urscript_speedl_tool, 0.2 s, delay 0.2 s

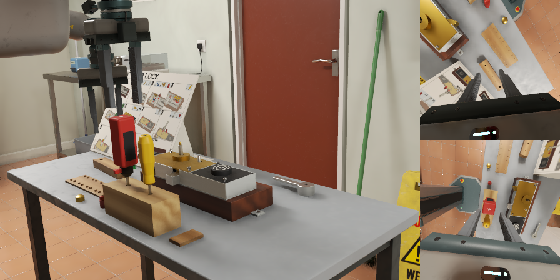R -189 154 1016, 0 100 -1, 74 0 68, 56. L -294 273 1308, 0 100 0, -98 0 -21, 54. Base. Camera 417, -1 24 97, 100 5 0

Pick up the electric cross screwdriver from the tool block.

speedl(in_tool([-0.002, 0.000, 0.000, 0.00, 0.00, 0.00]), a=5) # right
rq_move(143) # right
speedl(in_tool([-0.003, -0.001, 0.001, 0.00, 0.00, 0.00]), a=5) # left
rq_move(148) # left
set_base([0.000, 0.000, 0.00])
